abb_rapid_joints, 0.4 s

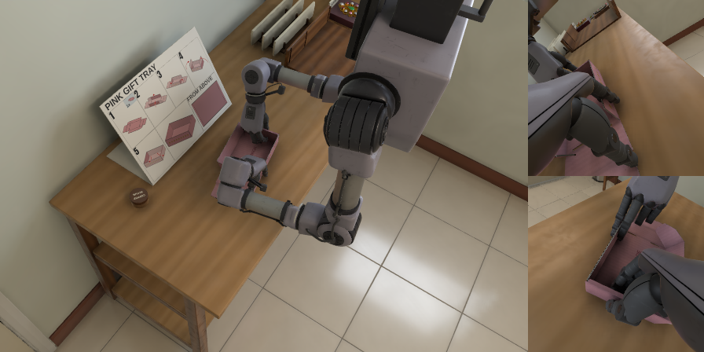R joints 4 0 83 -157 101 96, 330 -109 18, -27 -24 -93, -5 97 -24, 2, tips 16 38 123, 21 54 123, 5 56 122, -12 43 53, -28 40 51. L joints -12 2 94 -140 87 87, 278 76 16, -6 -2 -100, 1 100 -2, 83, tips 15 2 125, 25 -94 128, 5 -98 125, -12 -41 61, -27 -39 55. Torso joints 561. Base. Camera 10 874 1292, 17 -54 -82, -92 -40 7
T_ROB_R: MoveAbsJ [3.8,-0.2,83.3,-156.7,101.4,96.3], vmax, fine, tool0;
T_ROB_R: g_MoveTo 2.5;
T_ROB_R: Set_thumb [16.0,37.5,122.6];
T_ROB_R: Set_index [21.1,54.4,122.9];
T_ROB_R: Set_middle [5.0,55.6,121.9];
T_ROB_R: Set_ring [-11.8,43.0,53.5];
T_ROB_R: Set_little [-27.8,40.3,50.5];
T_ROB_L: MoveAbsJ [-11.8,1.5,94.2,-140.4,87.4,87.1], vmax, fine, tool0;
T_ROB_L: g_MoveTo 83.4;
T_ROB_L: Set_thumb [14.5,2.3,125.5];
T_ROB_L: Set_index [24.8,-94.4,127.5];
T_ROB_L: Set_middle [5.0,-97.8,125.1];
T_ROB_L: Set_ring [-11.5,-41.1,60.6];
T_ROB_L: Set_little [-27.4,-38.9,54.5];
Set_torso [560.5];
Set_base [0.0,0.0,0.0];

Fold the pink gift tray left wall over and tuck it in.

T_ROB_R: MoveAbsJ [1.8,2.3,85.3,-148.2,99.5,94.9], vmax, fine, tool0;
T_ROB_R: g_MoveTo 4.2;
T_ROB_R: Set_thumb [16.2,37.4,122.5];
T_ROB_R: Set_index [21.2,56.5,123.2];
T_ROB_R: Set_middle [5.0,56.7,121.9];
T_ROB_R: Set_ring [-11.8,43.0,54.9];
T_ROB_R: Set_little [-27.7,38.9,51.1];
T_ROB_L: MoveAbsJ [-11.8,1.5,94.0,-140.4,87.3,87.0], vmax, fine, tool0;
T_ROB_L: g_MoveTo 87.9;
T_ROB_L: Set_thumb [14.5,5.3,124.5];
T_ROB_L: Set_index [25.6,-99.1,126.0];
T_ROB_L: Set_middle [5.0,-99.3,125.1];
T_ROB_L: Set_ring [-11.6,-41.0,62.1];
T_ROB_L: Set_little [-27.4,-37.9,56.5];
